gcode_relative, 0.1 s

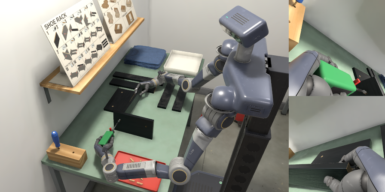R 584 -273 37, 7 93 -37, 99 -2 13, 7, tips 29 39 122, 19 62 125, 8 60 127, -13 58 122, -25 57 110. L 591 206 101, 0 -99 -11, -98 -2 18, 35, tips 13 -23 124, 20 -73 125, 4 -74 125, -13 -67 121, -28 -69 109. Base. Camera 130 1003 1093, 24 -75 -62, -95 -31 0

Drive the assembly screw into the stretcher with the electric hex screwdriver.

T1 G91 G1 X0.0 Y0.0 Z0.0 A0.0 B0.0 C0.0 S0.0
T2 G91 G1 X-0.3 Y-0.7 Z0.0 A0.0 B0.0 C0.0 S20.1
